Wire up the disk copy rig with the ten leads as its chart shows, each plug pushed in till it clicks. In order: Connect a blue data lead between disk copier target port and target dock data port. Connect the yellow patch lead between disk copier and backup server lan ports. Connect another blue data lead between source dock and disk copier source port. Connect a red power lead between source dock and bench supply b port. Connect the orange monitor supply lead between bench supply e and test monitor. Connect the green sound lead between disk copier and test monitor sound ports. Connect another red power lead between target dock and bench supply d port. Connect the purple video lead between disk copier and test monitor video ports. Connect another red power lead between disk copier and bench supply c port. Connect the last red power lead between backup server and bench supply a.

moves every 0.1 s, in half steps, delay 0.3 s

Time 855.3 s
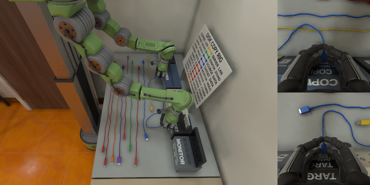C551 R545708357479598499497500600000t518494646i518507646m482514647r482485647e484648378 L543708456487599500498500600000t518503646i518495648m482488646r482514646e477641478

R500500500
R502498506
R504496506
R504498504
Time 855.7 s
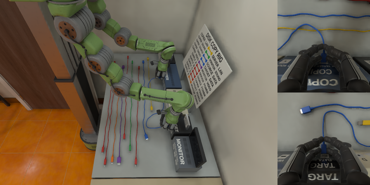C551 R545708356479598499497500600000t518494646i518507646m482515647r482485647e484648378 L543708456487599500498500600000t518503646i518495648m482488646r482514646e477641478

R506498502
hold
R502502502
R502504504i500497499
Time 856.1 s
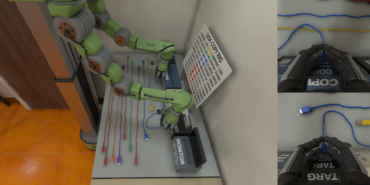C551 R545708356479598499497500600000t518494646i518507646m482514647r482485647e485648378 L543708456487599500498500600000t518503646i518495648m482488646r482514646e477641478

R500502502
R498504504500498502500
R498502504
R500498502
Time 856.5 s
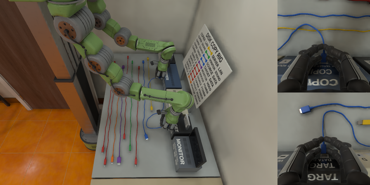C551 R545709356480598499497500600000t518494646i518507646m482514647r482485647e484648378 L543708456487599500498500600000t518503646i518495648m482488646r482514646e477641478

R504496500
hold
R506498502
hold
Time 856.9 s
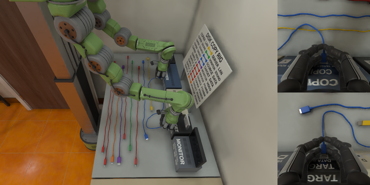C551 R545709356479598499496500600000t518494646i518508646m482514647r482485647e484648378 L543708456487599500498500600000t518503646i518495648m482488646r482514646e477641478

R502502500
R502502502
R500502504
R498504506
R500504504
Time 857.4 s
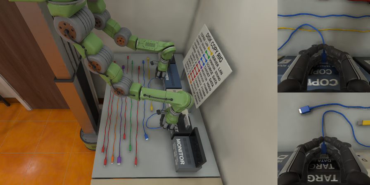C551 R545709356479598499497500600000t518494646i518508646m482514647r482485647e484648378 L543708456487599500498500600000t518503646i518495648m482488646r482514646e477641478

R498502504
R498498506
R500498506
R502500504
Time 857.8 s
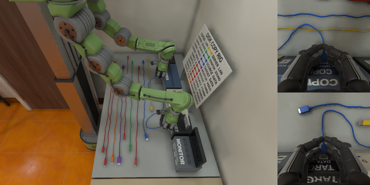C551 R545710357479598499496500600000t518494646i518508646m482514647r482485647e484649378 L543708456487599500498500600000t518503646i518495648m482488646r482514646e477641478

R504500502
hold
R504498502
hold
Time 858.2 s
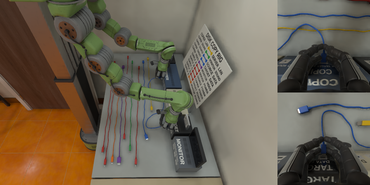C551 R545710357479598499496500600000t518494646i518508646m482514647r482485647e484649379 L543708456487599500498500600000t518503646i518495648m482488646r482514646e477641478

R500498502
R500496502
R500496504
R498496506
R498494504
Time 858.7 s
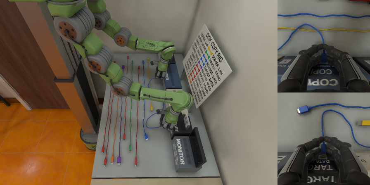C551 R545710357479598499496500600000t518494646i518508646m482514647r482485647e484649379 L543708456487599500498500600000t518503646i518495648m482488646r482514646e477641478

R502496502
R504500502
R504500502
R504500502
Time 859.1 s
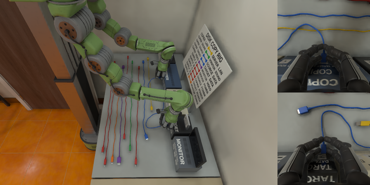C551 R545709358479598499496500600000t518494646i518508646m482514647r482485647e484649379 L543708456487599500498500600000t518503646i518495648m482488646r482514646e477641478

R504500500
hold
R500498502
hold
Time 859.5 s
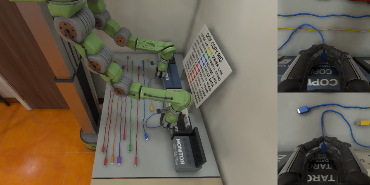C551 R545709358479598499496500600000t518494646i518508646m482514647r482485647e484648379 L543708456487599500498500600000t518503646i518495648m482488646r482514646e477641478

R502498502
R504498502
hold
R506498502
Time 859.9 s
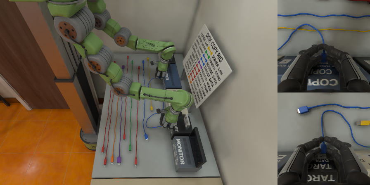C551 R545709358479598499496500600000t518494646i518508646m482514647r482485647e484649379 L543708456487599500498500600000t518503646i518495648m482488646r482514646e477641478

R504498502
R502496502
hold
R504496502
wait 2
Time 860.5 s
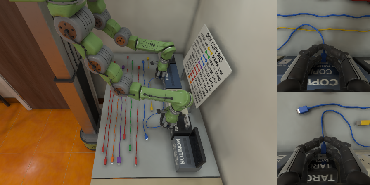C551 R545709358479598499496500600000t518494646i518508646m482514647r482485647e484649379 L543708456487599500498500600000t518503646i518495648m482488646r482514646e477641478

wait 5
R506496502
R504496502i500496499
R502496502
R502496502i500496498
R500496502
R500496500
R500498498
R498502500
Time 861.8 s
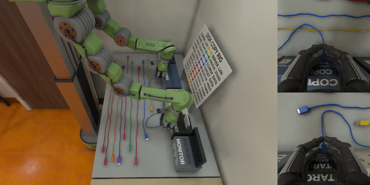C551 R545709358479598499496500600000t518494646i518507646m482514647r482485647e484649379 L543708456487599500498500600000t518503646i518495648m482488646r482514646e477641478

R498504502
R502502502
hold
R504500502
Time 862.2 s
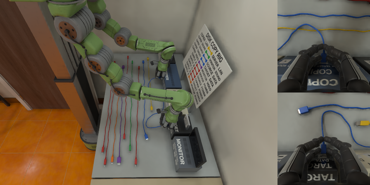C551 R545709358479598499496500600000t518494646i518507646m482514647r482485647e484649379 L543708456487599500498500600000t518503646i518495648m482488646r482514646e477641478

hold
R504498502
R502498502
R500500504
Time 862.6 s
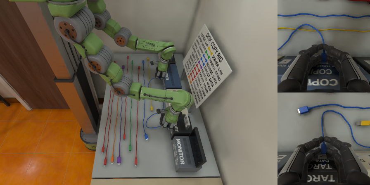C551 R545709358479598499496500600000t518494646i518507646m482514647r482485647e484648379 L543708456487599500498500600000t518503646i518495648m482488646r482514646e477641478

R500498506
R500498506
R498496506
hold
R502498504
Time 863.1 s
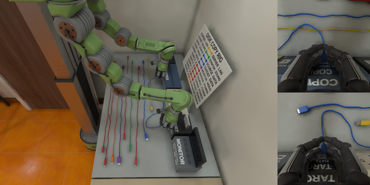C551 R545709358479598499496500600000t518494646i518507646m482514647r482485647e484649379 L543708456487599500498500600000t518503646i518495648m482488646r482514646e477641478

R504500502
R504500502
R504498500
hold
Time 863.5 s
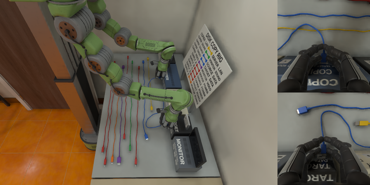C551 R545709358479598499496500600000t518494646i518507646m482514647r482485647e484649379 L543708456487599500498500600000t518503646i518495648m482488646r482514646e477641478

R502498500
R500496498
hold
R500496498
R498496496
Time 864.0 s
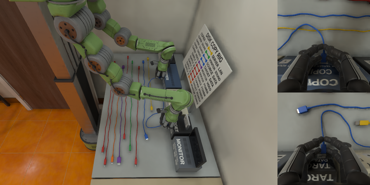C551 R545709358479598499496500600000t518494646i518507646m482514647r482485647e484649379 L543708456487599500498500600000t518503646i518495648m482488646r482514646e477641478

R500498498
R504500502
Ri500497499
hold
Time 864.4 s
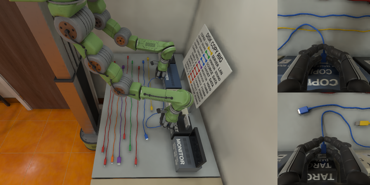C551 R545708357479598499496500600000t518494646i518507646m482514647r482485647e484648379 L543708456487599500498500600000t518503646i518495648m482488646r482514646e477641478

R504498500
R506498500
hold
R506498502
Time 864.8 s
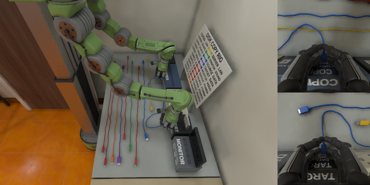C551 R545708358479598499496500600000t518494646i518508646m482514647r482485647e484648379 L543708456487599500498500600000t518503646i518495648m482488646r482514646e477641478

R506498502500500500500
R504498502498502496500
R506498502498502492500
R506496502498502490500
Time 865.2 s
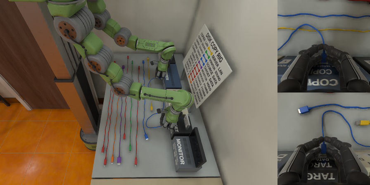C551 R545708358479598499496500600000t518494646i518508646m482514647r482485647e484648379 L543708456487599500498500600000t518503646i518495648m482488646r482514646e477641478

R506496500500502490500
R508496500500500492500
R508496500500500494500
R508494502500498496500
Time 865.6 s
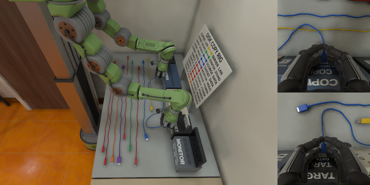C551 R546708358484599499498501600000t518494646i518508646m482514647r482485647e482650379 L543708456487599500498500600000t518503646i518495648m482488646r482514646e477641478

R510494502498496496500
R510494502498496494500
R510494502498496494500
R510494502498500496500
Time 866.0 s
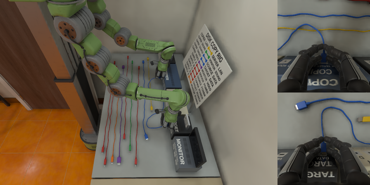C551 R546708358489599499497501600000t518494646i518508646m482514647r482485647e479651380 L543708456487599500498500600000t518503646i518495648m482488646r482514646e477641478

R512494502500502498500
R512494500502504500500
R512492500504506500500
hold
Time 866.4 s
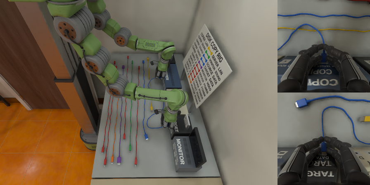C551 R547709358492600498496502600000t518494646i518508646m482514647r482485647e478652380 L543708456487599500498500600000t518503646i518495648m482488646r482514646e477641478

hold
R510494500500500502500
R508494500
R506494500
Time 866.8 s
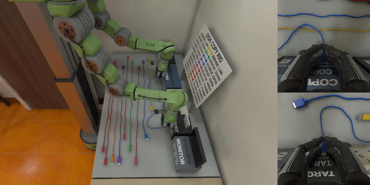C551 R547709358493600500499500600000t518494646i518508646m482514647r482485647e478652380 L543708456487599500498500600000t518503646i518495648m482488646r482514646e477641478

hold
R506494500
hold
R504494500
